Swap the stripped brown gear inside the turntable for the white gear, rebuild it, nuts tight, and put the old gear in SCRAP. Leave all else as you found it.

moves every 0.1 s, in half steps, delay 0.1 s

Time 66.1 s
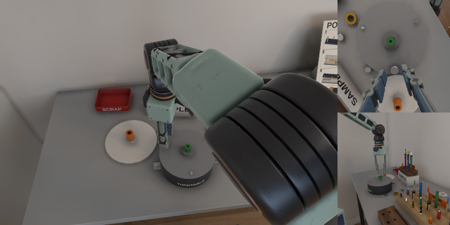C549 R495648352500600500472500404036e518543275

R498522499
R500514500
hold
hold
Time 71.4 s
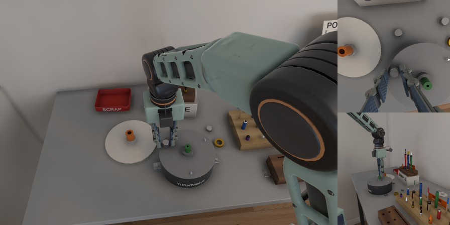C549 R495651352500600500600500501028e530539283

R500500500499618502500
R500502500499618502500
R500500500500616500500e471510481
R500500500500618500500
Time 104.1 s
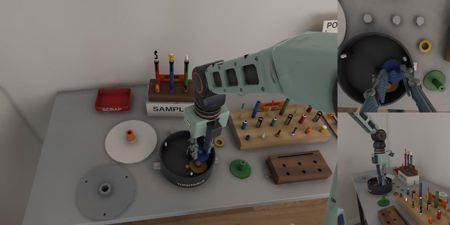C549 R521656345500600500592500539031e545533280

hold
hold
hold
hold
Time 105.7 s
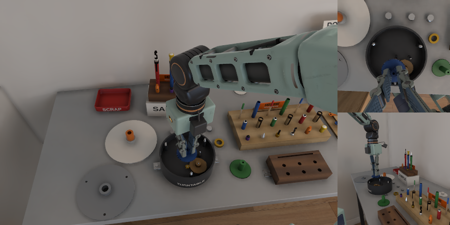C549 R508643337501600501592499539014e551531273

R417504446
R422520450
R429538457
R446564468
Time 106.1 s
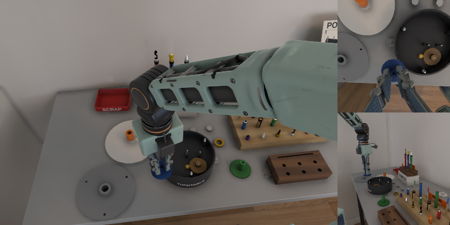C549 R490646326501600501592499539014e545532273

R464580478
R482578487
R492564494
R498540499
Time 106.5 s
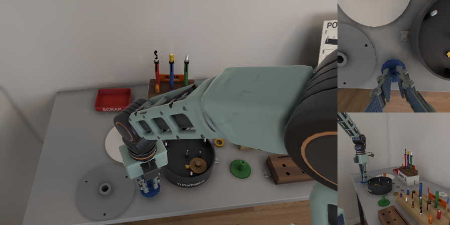C549 R483663322501600500592499539014e532537276

R500526500499500502516
R502512501
hold
hold
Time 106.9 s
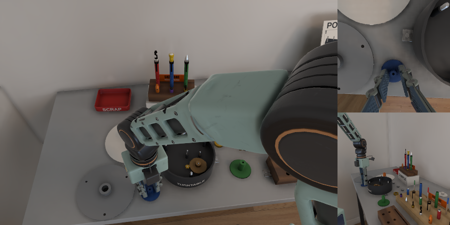C549 R483667322500600500592500539030e530538278

hold
hold
R500474500
R503444500
R516420506500502500500
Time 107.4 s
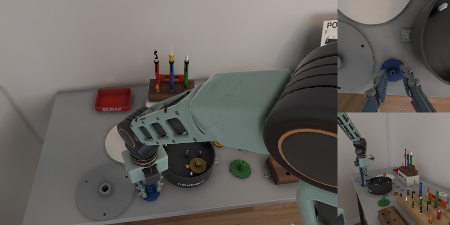C549 R483665322500600500592500539030e531537277

R533412514500506500500
R559424526500508500500
R581452534500506500500
R593476541500506497500
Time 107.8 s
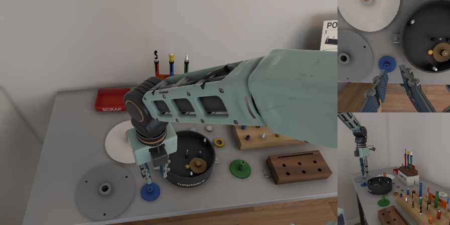C549 R490647325499600500593501536030e545532273

R598494542500506497500
R594504540500506497500
R581508534500506500500
R553522521501504498500
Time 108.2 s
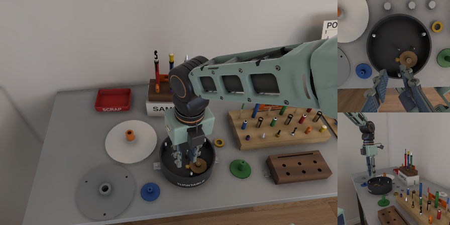C549 R513645334499600500595501531030e555531271

R527534512501504498500
R509526505
R502508501
hold
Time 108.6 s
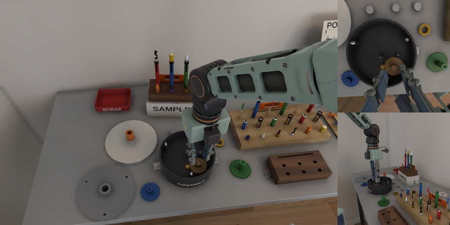C549 R519650337499600500596500529030e554531273

hold
R500504500500462500500
R500510500500422500500
R502518501501410498500
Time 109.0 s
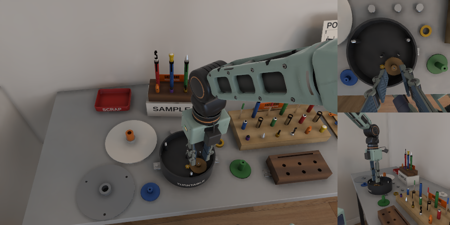C549 R519650337500600500592500540030e554531273

R502522501501416498500
R500528500500442500500
R499532502500474500470
R500522500500492500500
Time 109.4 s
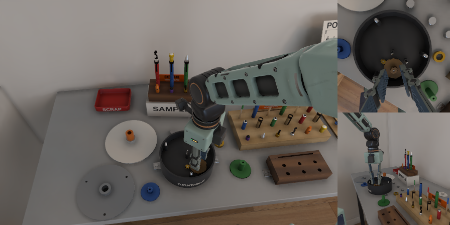C549 R519656337500600500554500584030e550532276

hold
R501500498500500500500
hold
hold
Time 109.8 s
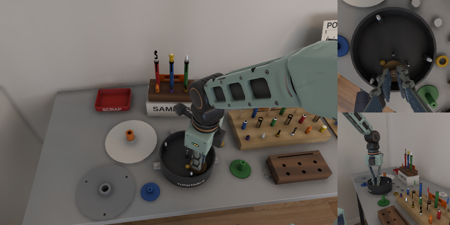C549 R519658337500600500552500585014e550532276

hold
hold
R500474500
R500448500
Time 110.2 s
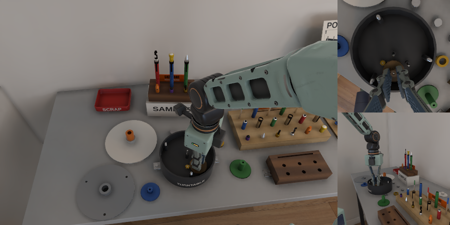C549 R519658337500600500552500585014e550532276

R499434502
R497438510
R494458532
R494484557
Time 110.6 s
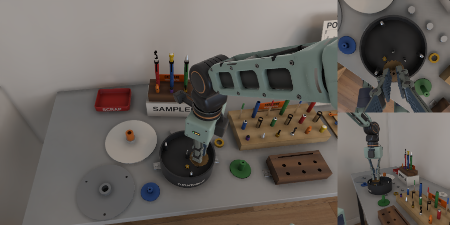C549 R518644338500600500552500585014e555531272

R499498582
R509502599e440522557
R519502605
R525500604
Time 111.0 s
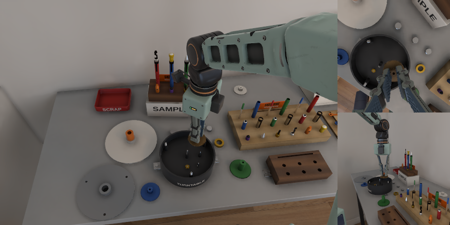C549 R519643354500600499552501585014e546534281

R535500599
R541502597
R547502597
R551504595
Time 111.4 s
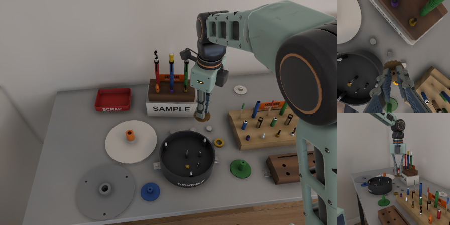C549 R526643376500600499552501585014e539540296

R552518588
R550536581
R545560568
R539576556
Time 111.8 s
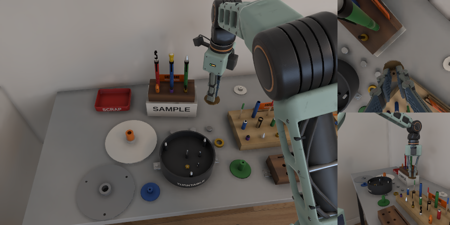C549 R537647395500600499552501585014e538550312

R526576537e497542547
R518568523e493534533
R507550511
R502530501500500500516
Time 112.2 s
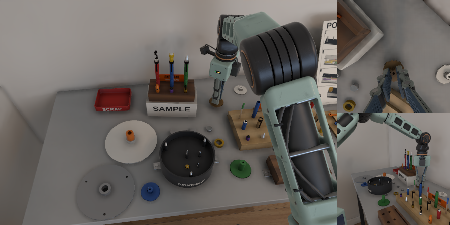C549 R543663405500600500552500586014e538560324

R498512499500500500500
hold
hold
hold
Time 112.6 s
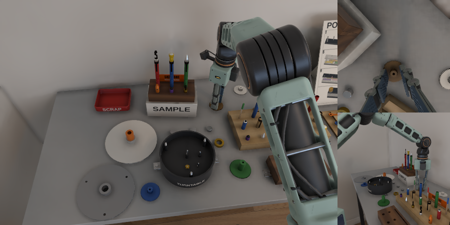C549 R544667405500600500552500586030e538561325

hold
R500478500
R505456504
R520454514500504500500
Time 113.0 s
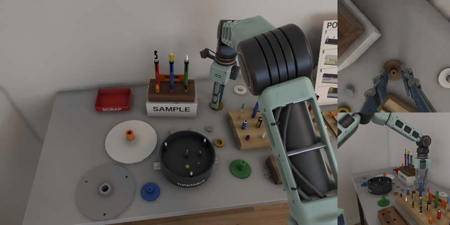C549 R544664405500600500552500586030e538561325

R541468529500510500500
R562484544500514500500
R574492554500516500500
R581494559500518500500
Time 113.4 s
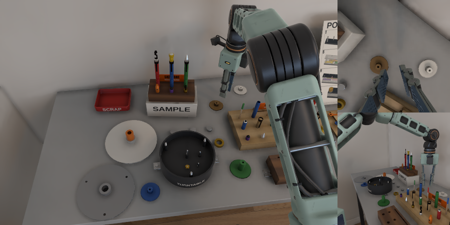C549 R554657412500600500559500581030e542562327

R578494557502518501500
R564496545502514501500
R544498532500508500500
R523498516501504498500
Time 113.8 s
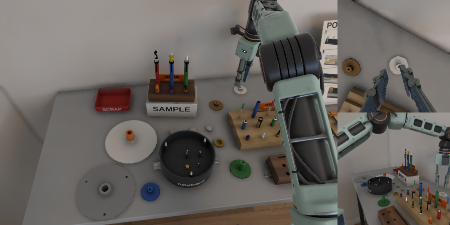C549 R569656423500600500567501574030e552572337

hold
hold
hold
R499522502
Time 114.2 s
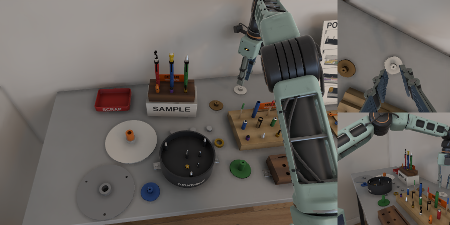C549 R571656424500600500568500573030e554574339

R497542500
R498550499
R498542499
R500526500
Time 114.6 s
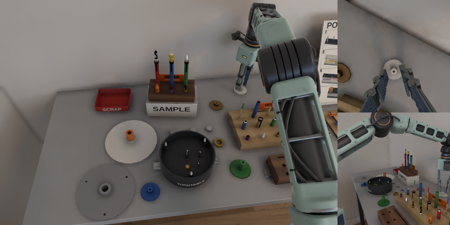C549 R571665424500600500568500573030e553577340

hold
hold
R500500500500500500470
R500500500
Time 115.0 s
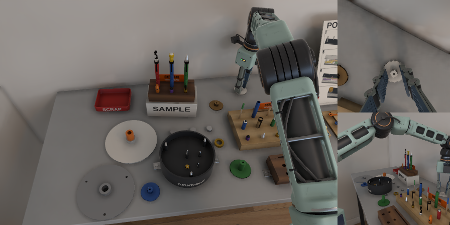C549 R571667424500600500568500573030e553577341

hold
hold
hold
hold
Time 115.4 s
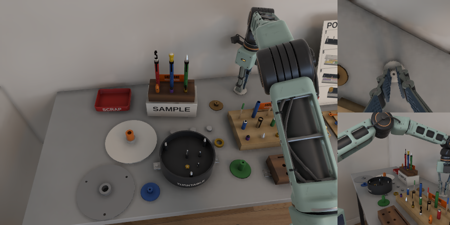C549 R571667424500600500568500573014e553577341

hold
hold
R498476499
R491454495e491484489
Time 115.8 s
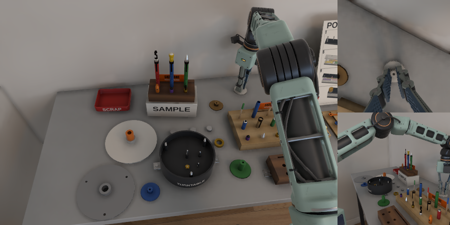C549 R571666424500600500568500573014e553577341

R466450485500498500500
R438460474500496500500
R423462462500494500500
R417462449498494499500
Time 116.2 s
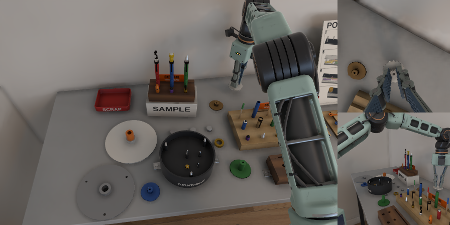C549 R561656420500600501567499574014e549571336

R419462441497492500500
R426462433497492500500
R434462426499494502500
R437464419500494500500
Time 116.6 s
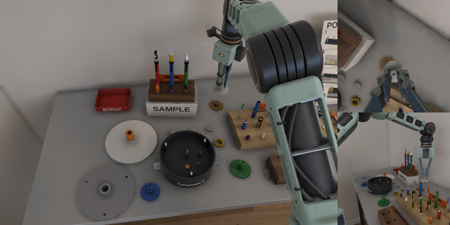C549 R544648407500600501563500578014e540558323

R442474413498492499500e480448424
R449486408497492500500e486454426
R454494405497494500500
R460496401497494500500
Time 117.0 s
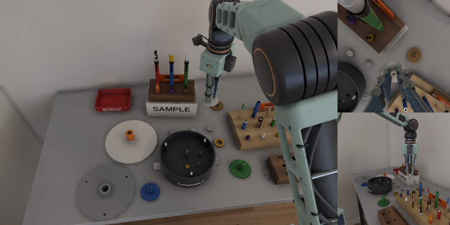C549 R531643385500600501558499581014e537544302

R462498398497492500500
R468500398500492500500
R471498395500494500500
R473498394497494500500
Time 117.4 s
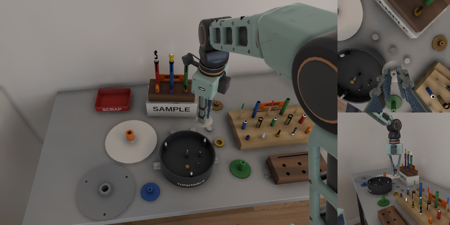C549 R524643365500600501554499584014e541537289

R476500394497492500500
R481502401497492500500
R485510418498494499500
R489522441498496499500
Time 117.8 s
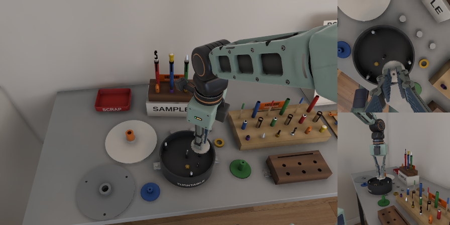C549 R520644343500600501549499587014e552531275

R494536466497496500500
R497540487499496502500
R500530500
hold
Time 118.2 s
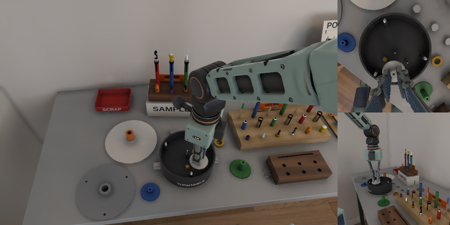C549 R518651337500600500547500588014e553531273

R500500500
hold
hold
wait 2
R500502500500498500500
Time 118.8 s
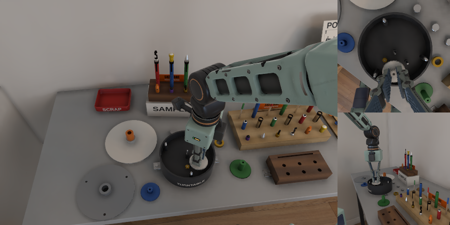C549 R518652337500600500547500588014e553531273

R502506501
R502508501
R500508500
R500506500
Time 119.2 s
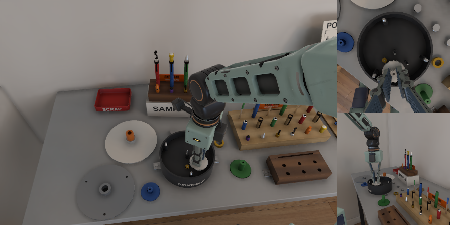C549 R519653337500600500546500589014e552531274

R500506500
R500506500
R500506500
R500506500
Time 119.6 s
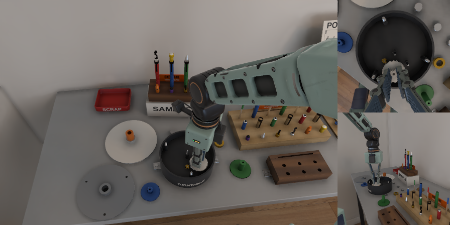C549 R519654337500600500546500589014e551532275

R500508500
R500510500
R500510500
R500508500
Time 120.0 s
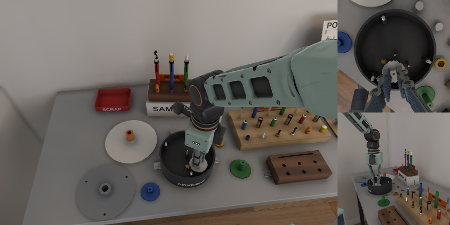C549 R518656337500600500546500589014e550532275

R500508500
R500510500
hold
hold
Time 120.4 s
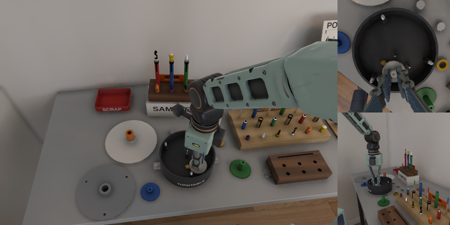C549 R518658337500600500546500589014e549532276

hold
R500500500500500500516
hold
hold
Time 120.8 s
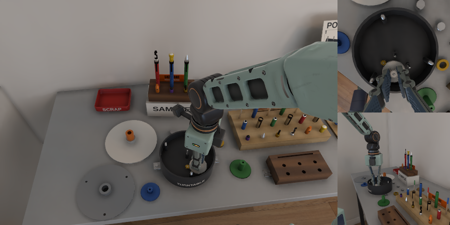C549 R518658337500600500546500589021e549532276

hold
hold
hold
R500478500
R500454500
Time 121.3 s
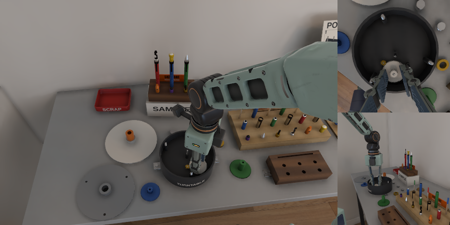C549 R518658337500600500546500589030e549532276

R497442497
R487440494500502500500
R465460486498506499500
R441484477498510499500
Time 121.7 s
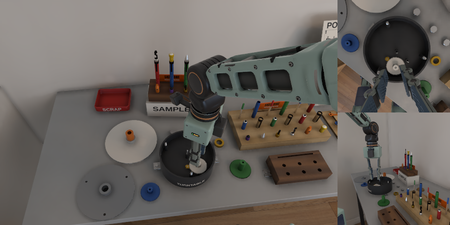C549 R516645336500600501547500588030e555531271

R422498469500514500500
R413502461500516500500
R408508460499516502500
R411518463499516502500
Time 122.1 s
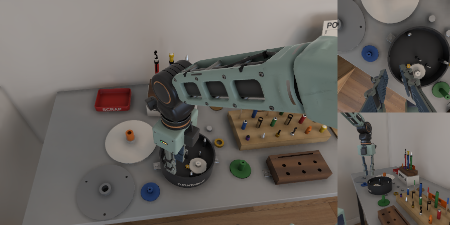C549 R499645329501600500556499583030e551531272

R426540470499518502500
R447560476499516502500
R464560483500512503500
R481544492502508501500
